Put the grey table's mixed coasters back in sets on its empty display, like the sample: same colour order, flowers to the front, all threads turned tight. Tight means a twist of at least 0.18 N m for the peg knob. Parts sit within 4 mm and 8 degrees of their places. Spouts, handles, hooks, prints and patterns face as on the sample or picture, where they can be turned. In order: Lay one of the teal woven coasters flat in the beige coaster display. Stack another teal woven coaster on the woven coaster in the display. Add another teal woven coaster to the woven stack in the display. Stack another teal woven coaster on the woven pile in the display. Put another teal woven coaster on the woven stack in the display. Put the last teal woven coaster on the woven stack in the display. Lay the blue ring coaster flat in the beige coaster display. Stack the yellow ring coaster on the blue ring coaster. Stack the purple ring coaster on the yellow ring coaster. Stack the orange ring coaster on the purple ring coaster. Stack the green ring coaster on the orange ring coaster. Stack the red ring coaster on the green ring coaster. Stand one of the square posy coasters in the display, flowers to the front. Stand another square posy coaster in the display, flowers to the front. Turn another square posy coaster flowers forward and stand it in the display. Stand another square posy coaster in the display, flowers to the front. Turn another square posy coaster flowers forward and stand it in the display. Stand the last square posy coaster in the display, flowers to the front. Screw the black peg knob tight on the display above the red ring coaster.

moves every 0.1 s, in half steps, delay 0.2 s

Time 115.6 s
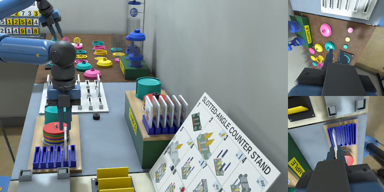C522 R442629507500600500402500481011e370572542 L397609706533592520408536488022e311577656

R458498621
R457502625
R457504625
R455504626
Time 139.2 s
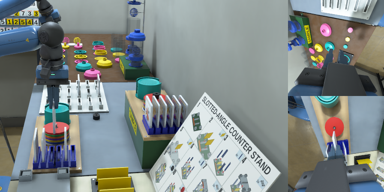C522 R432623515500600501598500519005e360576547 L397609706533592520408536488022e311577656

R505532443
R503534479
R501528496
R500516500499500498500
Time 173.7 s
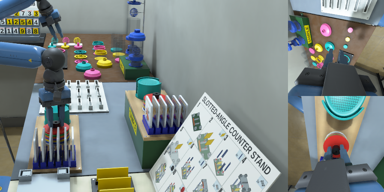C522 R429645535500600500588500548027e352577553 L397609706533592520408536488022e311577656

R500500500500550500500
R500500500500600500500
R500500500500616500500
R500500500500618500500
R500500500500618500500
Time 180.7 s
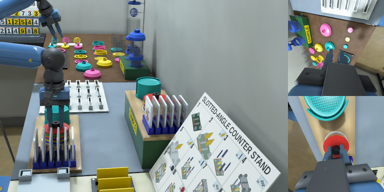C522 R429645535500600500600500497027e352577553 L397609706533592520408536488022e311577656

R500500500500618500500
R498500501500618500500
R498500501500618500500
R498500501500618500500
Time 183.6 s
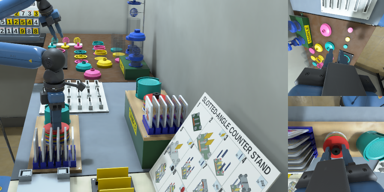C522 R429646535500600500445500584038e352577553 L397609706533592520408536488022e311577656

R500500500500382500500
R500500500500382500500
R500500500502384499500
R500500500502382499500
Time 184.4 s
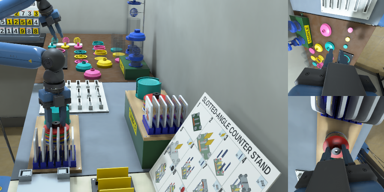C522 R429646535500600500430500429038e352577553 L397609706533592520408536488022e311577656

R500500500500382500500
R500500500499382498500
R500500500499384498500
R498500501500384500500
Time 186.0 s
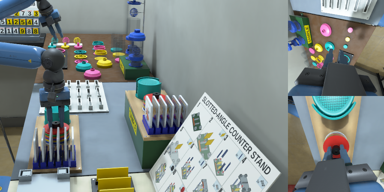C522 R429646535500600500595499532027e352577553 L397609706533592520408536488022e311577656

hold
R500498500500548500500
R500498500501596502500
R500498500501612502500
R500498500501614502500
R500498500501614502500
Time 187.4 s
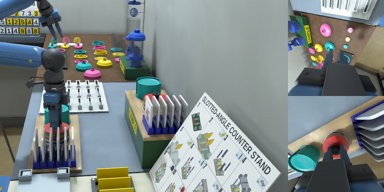C522 R430646535500600499471499404027e352577553 L397609706533592520408536488022e311577656

R500500500502614499500
R500500500502614499500
R500500500502614499500
R500500500502614499500
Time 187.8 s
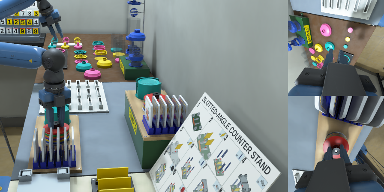C522 R429646535500600499408500461027e352577553 L397609706533592520408536488022e311577656

R500500500502614499500
R500500500499614498500
R500500500499614498500
R500500500499616498500
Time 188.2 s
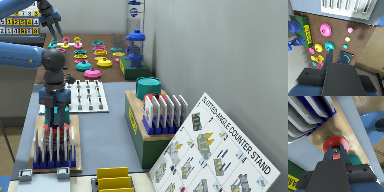C522 R429646535500600500410500544027e352577553 L397609706533592520408536488022e311577656

R500500500500610500500
R500500500500580500500
R500498500500546500511
R500498500500520500500
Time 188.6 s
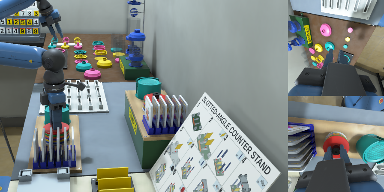C522 R429646535500600500472500596027e352577553 L397609706533592520408536488022e311577656

hold
hold
hold
hold
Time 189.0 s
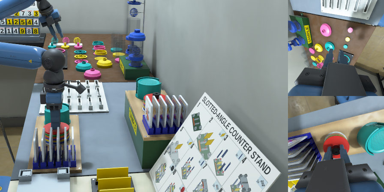C522 R429646535500600500485500599037e352577553 L397609706533592520408536488022e311577656

hold
hold
R500500500500450500500
R500500500499402498500
R500500500499384498500
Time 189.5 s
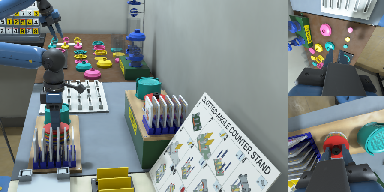C522 R429646535500600500470500596038e352577553 L397609706533592520408536488022e311577656

R498500501500382500500
R498500501500382500500
R500500500500382500500
R500500500500382500500
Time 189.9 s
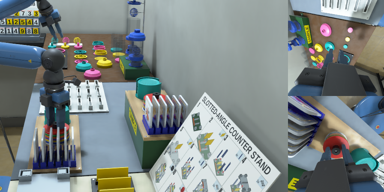C522 R429646535500600500407500537038e352577553 L397609706533592520408536488022e311577656

R500498500500382500500
R500498500500382500500
R500500500500384500500
R500500500500384500500
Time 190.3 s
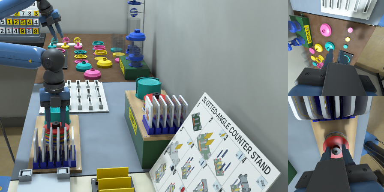C522 R429646535500600500413500451038e352577553 L397609706533592520408536488022e311577656

R500500500500382500500
R500500500500382500500
R500500500500382500500
R500498500500382500500
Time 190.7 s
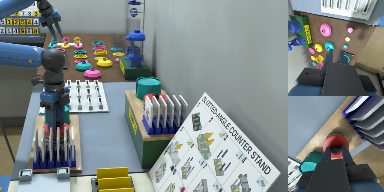C522 R429646535500600500483500401038e352577553 L397609706533592520408536488022e311577656

R500498500500382500500
R500500500499382498500
R500500500499382498500
R498500501500382500500
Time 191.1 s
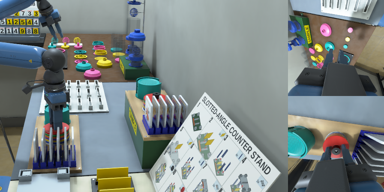C522 R430646535500600500566500425038e352577553 L397609706533592520408536488022e311577656

R500500500500386500500
R500500500500406500500
R500498500500430500463
R500498500500460500500
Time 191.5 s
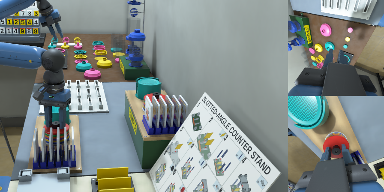C522 R429646535500600500600500497038e352577553 L397609706533592520408536488022e311577656

hold
hold
hold
hold
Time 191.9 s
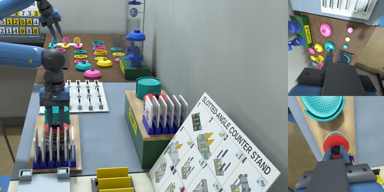C522 R429646535500600500599500515027e352577553 L397609706533592520408536488022e311577656

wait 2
R500500500500548500500
R500500500500594500500
R500500500500610500500
R500500500500612500500
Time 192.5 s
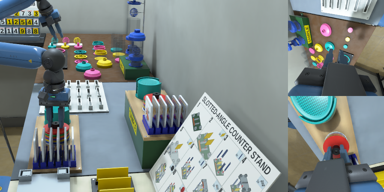C522 R429646535500600500598500480027e352577553 L397609706533592520408536488022e311577656

R500500500500612500500
R498500501500612500500
R498500501500612500500
R498500501500612500500
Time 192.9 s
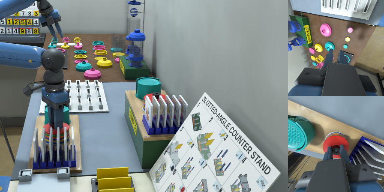C522 R430646535500600500550500413027e352577553 L397609706533592520408536488022e311577656

R498500501501612502500
R498500501501614502500
R498500501500612500500
R498500501500612500500
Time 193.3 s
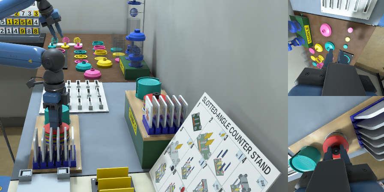C522 R430646535500600500467500405027e352577553 L397609706533592520408536488022e311577656

R498500501500614500500
R498500501500614500500
R499500502502612499500
R499500502502612499500
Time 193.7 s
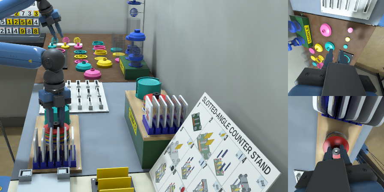C522 R430646535500600499407500463027e352577553 L397609706533592520408536488022e311577656

R499500502502612499500
R501500502502612499500
R501500502502612499500
R501500502500612500500
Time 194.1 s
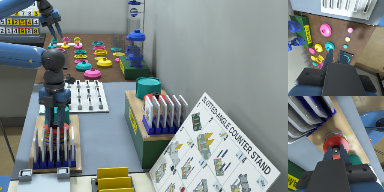C522 R429646535500600500411500545027e352577553 L397609706533592520408536488022e311577656

R501500502500612500500
R501500502500606500500
R500500500500572500500
R498500501500536500500
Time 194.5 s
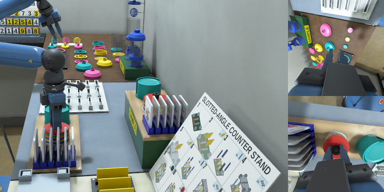C522 R430646535500600500472500596028e352577553 L397609706533592520408536488022e311577656

R498500501500514500500
hold
R498500501500502500500
hold
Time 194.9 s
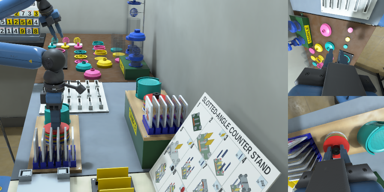C522 R430646535500600500488500599027e352577553 L397609706533592520408536488022e311577656

R498500501500502500517
hold
hold
hold
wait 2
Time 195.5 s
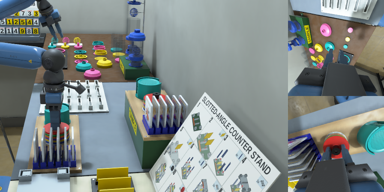C522 R429646535500600500489500599044e352577553 L397609706533592520408536488022e311577656

R502498499
R502488499
R502474499499500498500
R509448502497500490500
R517422502497500482500
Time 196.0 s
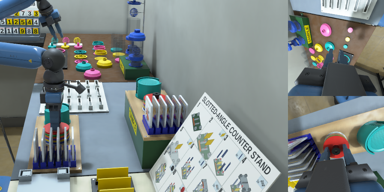C522 R430644535500600500489500599044e352577553 L397609706533592520408536488022e311577656

R526408503495500472500
R532406504493500467500
R530426502494500471500
R521452501497500480500
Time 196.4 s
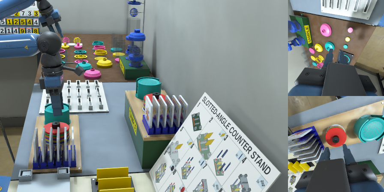C522 R434627535516599496489506599044e346578555 L397609706533592520408536488022e311577656

R511478501497500490500
R502494501499500496500
R500500500
hold
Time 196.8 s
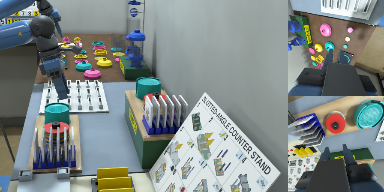C522 R438618536529596494490510599044e344578555 L397609706533592520408536488022e311577656

hold
hold
hold
hold
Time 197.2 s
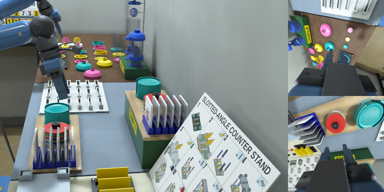C522 R438618536529595494490509599044e344578555 L397609706533592520408536488022e311577656

hold
hold
hold
hold
